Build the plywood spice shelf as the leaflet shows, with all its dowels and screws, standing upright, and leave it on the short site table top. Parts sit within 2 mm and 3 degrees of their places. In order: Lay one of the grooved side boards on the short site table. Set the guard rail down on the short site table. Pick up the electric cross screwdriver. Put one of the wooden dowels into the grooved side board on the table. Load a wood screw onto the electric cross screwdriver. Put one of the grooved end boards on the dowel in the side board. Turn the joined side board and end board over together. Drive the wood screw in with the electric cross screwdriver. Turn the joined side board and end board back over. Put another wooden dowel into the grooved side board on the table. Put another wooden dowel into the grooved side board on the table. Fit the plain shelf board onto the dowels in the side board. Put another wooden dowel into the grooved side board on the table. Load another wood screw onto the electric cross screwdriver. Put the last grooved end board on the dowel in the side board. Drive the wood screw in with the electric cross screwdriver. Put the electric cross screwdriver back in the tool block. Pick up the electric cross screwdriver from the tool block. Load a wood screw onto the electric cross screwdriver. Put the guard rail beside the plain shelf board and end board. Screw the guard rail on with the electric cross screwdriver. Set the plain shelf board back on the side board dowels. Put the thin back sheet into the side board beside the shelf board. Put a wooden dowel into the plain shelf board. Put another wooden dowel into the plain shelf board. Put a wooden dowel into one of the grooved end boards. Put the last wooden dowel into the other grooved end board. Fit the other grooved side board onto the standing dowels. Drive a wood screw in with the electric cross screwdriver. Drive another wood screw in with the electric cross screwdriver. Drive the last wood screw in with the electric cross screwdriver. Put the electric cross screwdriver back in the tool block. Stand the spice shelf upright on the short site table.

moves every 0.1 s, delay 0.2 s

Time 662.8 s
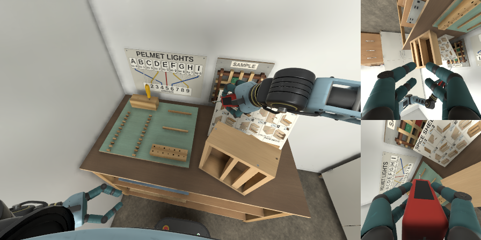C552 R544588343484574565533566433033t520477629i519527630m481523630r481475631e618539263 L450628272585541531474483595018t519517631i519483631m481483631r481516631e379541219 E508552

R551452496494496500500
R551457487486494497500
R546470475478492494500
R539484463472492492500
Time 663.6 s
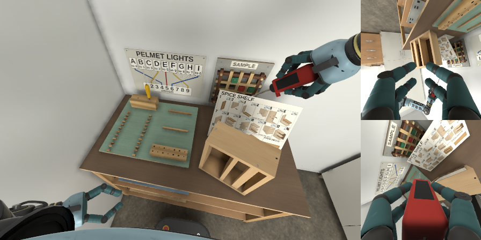C552 R575562335481585549539552424033t520477629i519527630m481523630r481475631e625538246 L450628272585541531474483595018t519517631i519483631m481483631r481516631e379541220 E508552

R520524449471498488500
R515527459477498490500
R509525475485499493500
R505520487
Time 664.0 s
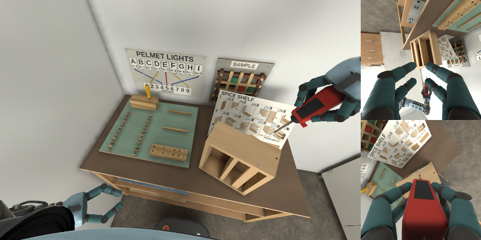C552 R585569313495599509548511413033t520477629i519527630m481523630r481475631e625537245 L450628272585541531474483595018t519517631i519483631m481483631r481516631e379541220 E508552

R501512495
hold
hold
hold
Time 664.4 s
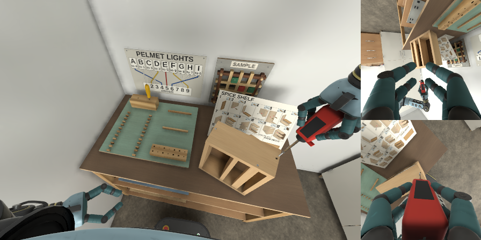C552 R588577307501600497549497413033t520477629i519527630m481523630r481475631e626539244 L450628272585542531474483595018t519517631i519483631m481483631r481516631e379541220 E508552

R500501498
R500503498
R499506498
R499507498
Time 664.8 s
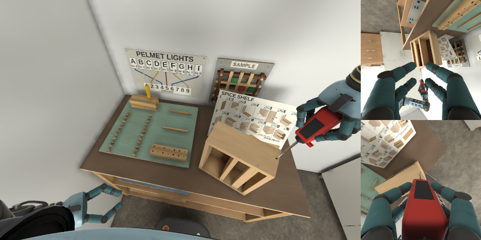C552 R588578307501600496549496413033t520477629i519527630m481523630r481475631e626539244 L450628272585542531474483595018t519517631i519483631m481483631r481516631e379541220 E508552

R499507497
R499507497
R499507498
R499507499
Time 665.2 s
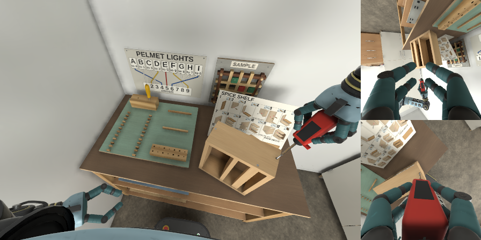C552 R588580306501600496549496413033t520477629i519527630m481523630r481475631e626540244 L450628272585542531474483595018t519517631i519483631m481483631r481516631e379541220 E508552

R500506499
R500505499
hold
hold
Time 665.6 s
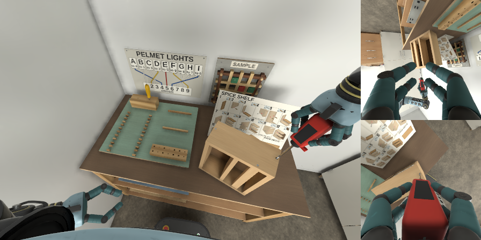C552 R588584306501600496549496413033t520477629i519527630m481523630r481475631e626541244 L450628272585542531474483595018t519517631i519483631m481483631r481516631e379541220 E508552

hold
hold
R500500498
R500502498
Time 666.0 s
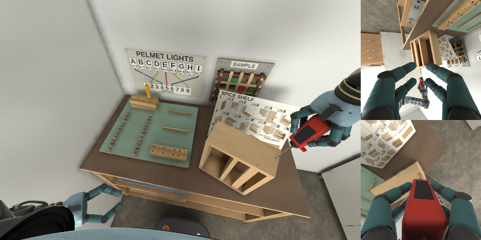C552 R588584306501600496549496413033t520477629i519527630m481523630r481475631e626541244 L450628272585542531474483595018t519517631i519483631m481483631r481516631e379541220 E508552

R500503498
R499504498
R499505499
R500506499
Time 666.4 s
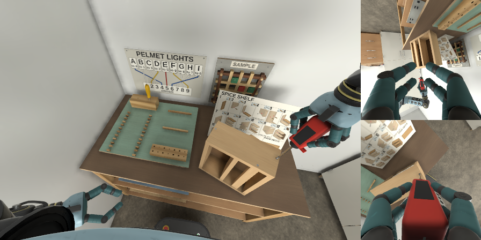C552 R588585306501600496549496413033t520477629i519527630m481523630r481475631e626542243 L450628272585542531474483595018t519517631i519483631m481483631r481516631e379541220 E508552

R500505499
hold
R501505500
hold
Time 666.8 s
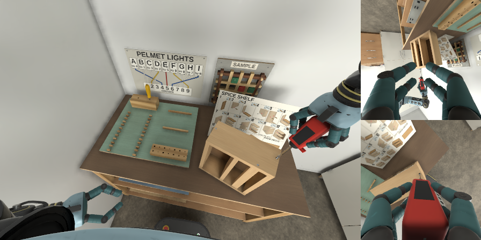C552 R588585306501600497549497413033t520477629i519527630m481523630r481475631e627542244 L451628272585541531474483595018t519517631i519483631m481483631r481516631e380541220 E508552

R501506499
R501505499
R501505499
hold
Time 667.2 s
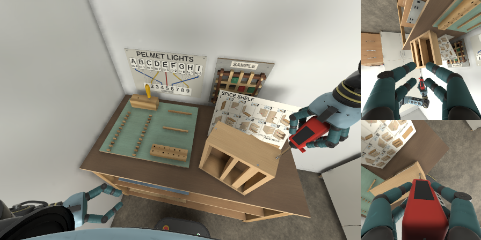C552 R588586306501600497549497413033t520477629i519527630m481523630r481475631e627542244 L451628272585541531474483595018t519517631i519483631m481483631r481516631e380541220 E508552

hold
R501505499
R501505499
hold
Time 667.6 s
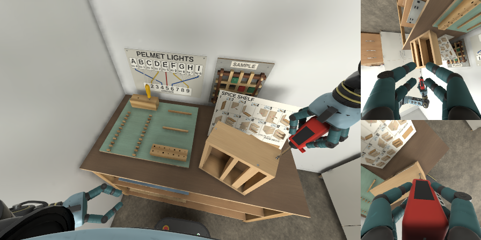C552 R588586306501600497549497413033t520477629i519527630m481523630r481475631e627542244 L451628272585541531474483595018t519517631i519483631m481483631r481516631e380541220 E508552

hold
hold
R501506499
R501507499
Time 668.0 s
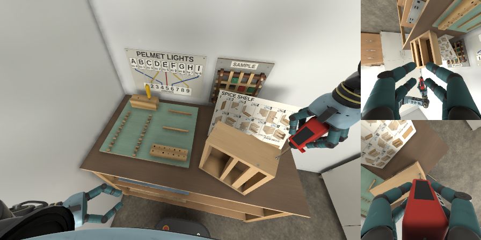C552 R588586306501600497549497413033t520477629i519527630m481523630r481475631e627542244 L451628272585541531474483595018t519517631i519483631m481483631r481516631e380541220 E508552

hold
R501507500
R502508500
hold
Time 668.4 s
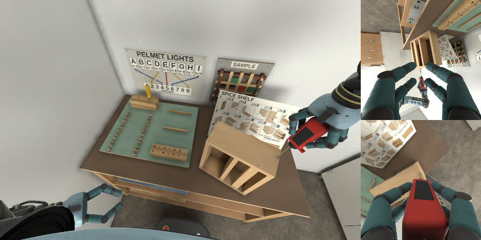C552 R588586306501600497549497413033t520477629i519527630m481523630r481475631e627542244 L451628272585541531474483595018t519517631i519483631m481483631r481516631e380541220 E508552

hold
R501508500
hold
R501508499
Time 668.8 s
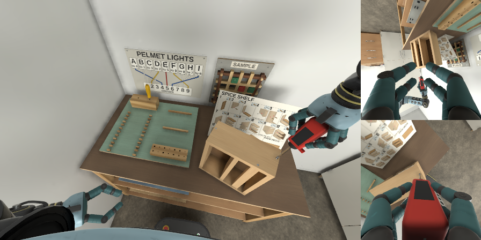C552 R588586306501600497549497413033t520477629i519527630m481523630r481475631e627542244 L451628272585541531474483595018t519517631i519483631m481483631r481516631e380541220 E508552

R502508499
hold
R502508500
hold
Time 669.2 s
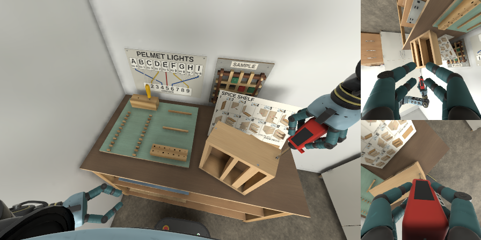C552 R588587306502600497549497413033t520477629i519527630m481524630r481475631e627542244 L451628272585541531474483595018t519517631i519483631m481483631r481516631e380541220 E508552

hold
R502508500
hold
hold
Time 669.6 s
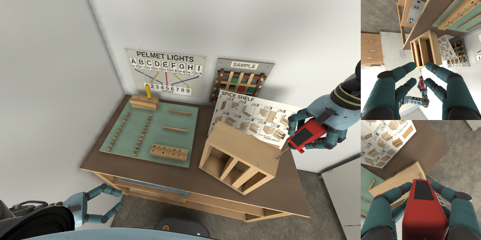C552 R588587306501600497549497413033t520477629i519527630m481524630r481475631e627542244 L451628272585541531474483595018t519517631i519483631m481483631r481516631e380541220 E508552

R502508500
hold
R502508499
R501508499
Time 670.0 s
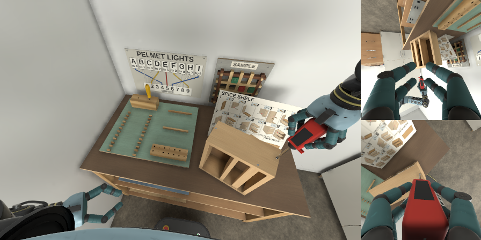C552 R588587306501600497550497413033t520477629i519527630m481524630r481475631e627542244 L451628272585541531474483595018t519517631i519483631m481483631r481516631e380541220 E508552

hold
R502508500
R502508500499501501500
R502509500
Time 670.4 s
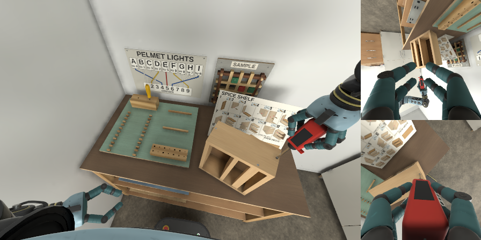C552 R588587306501600497550497413033t520477629i519527630m481524630r481475631e627542244 L451628272585541531474483595018t519517631i519483631m481483631r481516631e380541220 E508552

hold
hold
hold
hold
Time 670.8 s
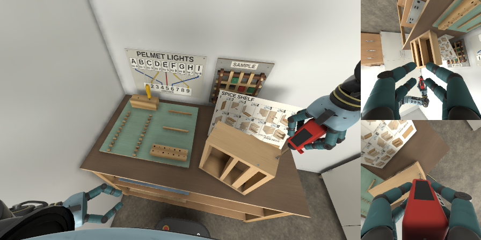C552 R588588306501600497550497413033t520477629i519527630m481524630r481475631e627543244 L451628272585541531474483595018t519517631i519483631m481483631r481516631e380541220 E508552

hold
hold
hold
R501508500
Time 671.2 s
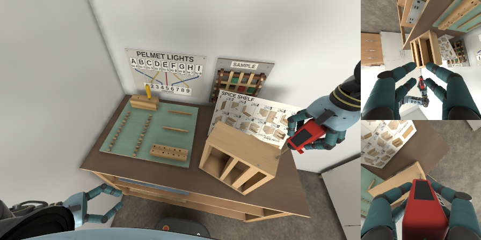C552 R588588306501600497550497413033t520477629i519527630m481524630r481475631e627543243 L451628272585541531474483595018t519517631i519483631m481483631r481516631e380541220 E508552

R501509500
hold
hold
R502508500
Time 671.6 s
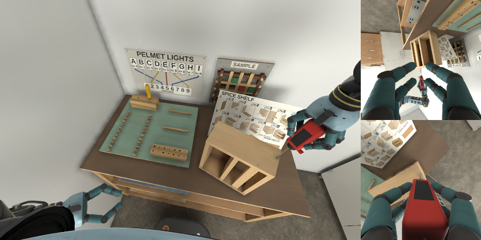C552 R588588306501600497550497413033t520477629i519527630m481524630r481475631e627543244 L451628272585541531474483595018t519517631i519483631m481483631r481516631e380541220 E508552

R502508500
hold
R502509500
hold
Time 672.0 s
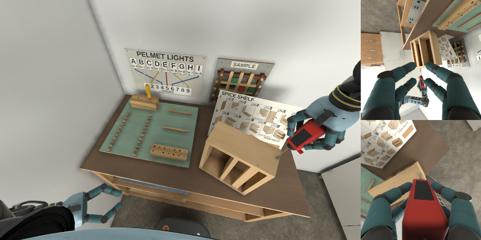C552 R588588306501600497550497413033t520477629i519527630m481524630r481475631e627543244 L451628272585541531474483595018t519517631i519483631m481483631r481516631e380541220 E508552

hold
hold
hold
hold
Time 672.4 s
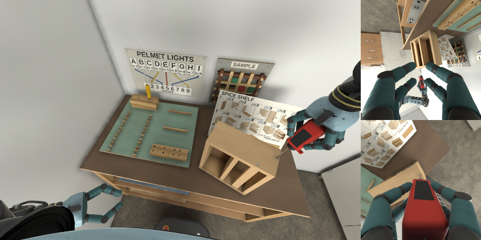C552 R588588307501600497550497413033t520477629i519527630m481524630r481475631e627543244 L451628272585541531474483595018t519517631i519483631m481483631r481516631e380541220 E508552

hold
R501509499
hold
hold
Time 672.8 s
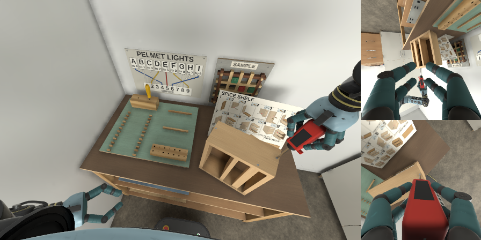C552 R588588306501600497550497413033t520477629i519527630m481524630r481475631e627543243 L451628272585541531474483595018t519517631i519483631m481483631r481516631e380541220 E508552

hold
hold
R502508500
hold
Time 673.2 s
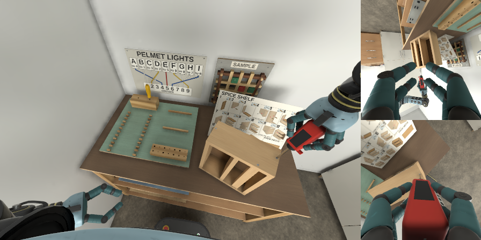C552 R588589306501600498550497413033t520477629i519527630m481524630r481475631e627543243 L451628272585541531474483595018t519517631i519483631m481483631r481516631e380541220 E508552

R502508500
R502509500
hold
hold
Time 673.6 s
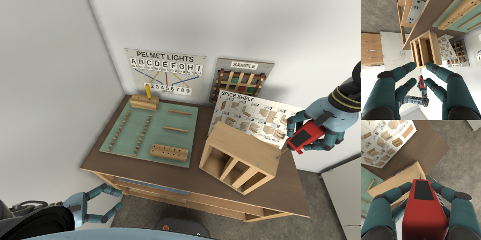C552 R588589306501600497550497413033t520477629i519527630m481524630r481475631e627543243 L451628272585541531474483595018t519517631i519483631m481483631r481516631e380541220 E508552

hold
hold
hold
hold
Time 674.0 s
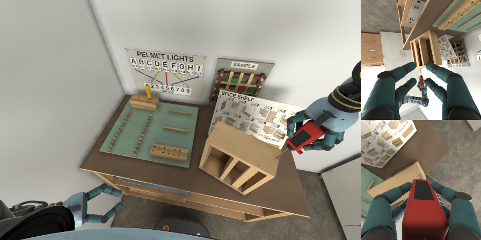C552 R588589306501600498550497414033t520477629i519527630m481524630r481475631e627543243 L451628272585541531474483595018t519517631i519483631m481483631r481516631e380541220 E508552

R502506500
R502503500
R502497500
R502489499
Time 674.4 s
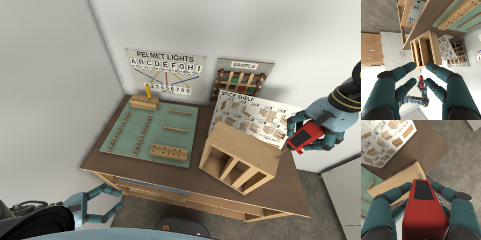C552 R588589306501600497550497414033t520477629i519527630m481524630r481475631e627543243 L451628272585541531474483595018t519517631i519483631m481483631r481516631e380541220 E508552

R504477497500504500500
R510468494500507500500
R525475486500515499500
R541488479501524499500
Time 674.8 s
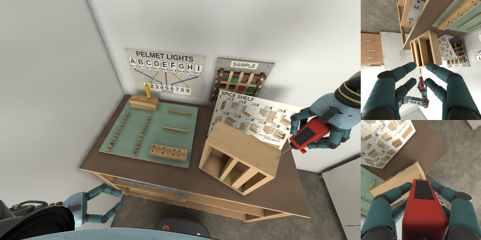C552 R588584305501600497548497412033t520478629i519527630m481523630r481475631e626542242 L450628272585542531474483595018t519517631i519483631m481483631r481516631e379541219 E508552

R553500474501530499500
R559505472501533499500
R560507471501534499500
R559507472501534498500
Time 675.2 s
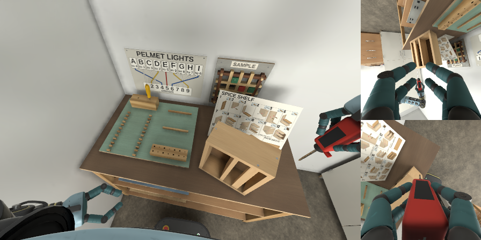C552 R603580300500600498522498402033t520478629i519527630m481523630r481475631e628545234 L451628272585541531474483595018t519517631i519483631m481483631r481516631e380541220 E508552

R557507472501534498500
R557507472500534498500e494518471
R557507472501534499500e495515475
R558507472501534499500e494514478
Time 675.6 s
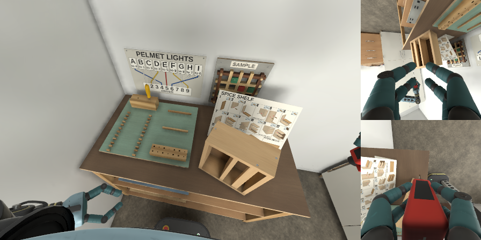C552 R620583292500600499487499401033t520478629i519527630m481523630r481475631e627552220 L450628272585542531474483595018t519517631i519483631m481483631r481516631e379541220 E508552

R558507472501533498500
R559506472501534498500
R558507472501534498500
R558506472501534498500
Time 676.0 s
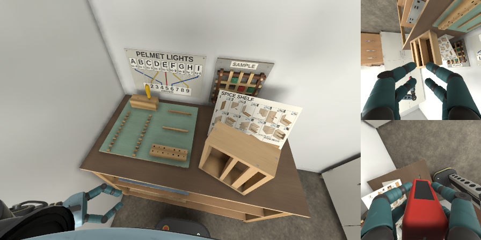C552 R643586281501600501445501417033t520478629i519527630m481523630r481475631e625557212 L450628272585542531474483595018t519517631i519483631m481483631r481516631e379541220 E508552

R558506473501533498500
R558506473501534498500
R558507473501534498500
R556506473501533498500
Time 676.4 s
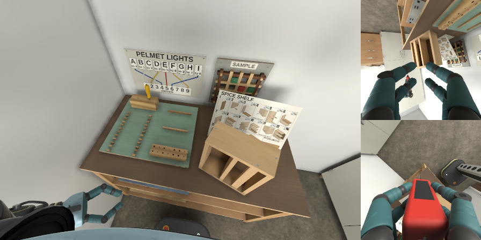C552 R661588273501600501419502441033t520478629i519527630m481523630r481475631e625557209 L450628272585542531474483595018t519517631i519483631m481483631r481516631e379541220 E508552

R547504477501528498500
R536503482501522498500
R521501489500513498500
R509499495500506498500
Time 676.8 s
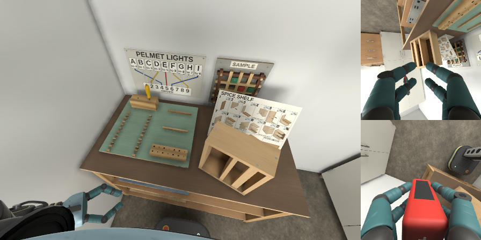C552 R682591264502600502402502479033t520478629i519527630m481523630r481475631e625555212 L450628272585542531474483595018t519517631i519483631m481483631r481516631e379541220 E508552

hold
R499498500
hold
hold
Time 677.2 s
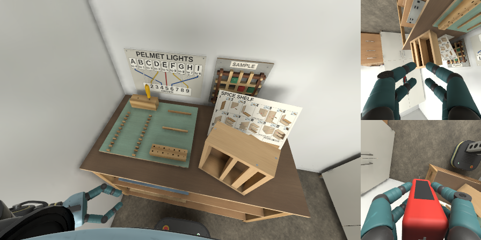C552 R686592262503600502401503487033t520478629i519527630m481523630r481475631e626554214 L450628272585542531474483595018t519517631i519483631m481483631r481516631e379541220 E508552

B500501505
B501503513
B502505523
B502506532
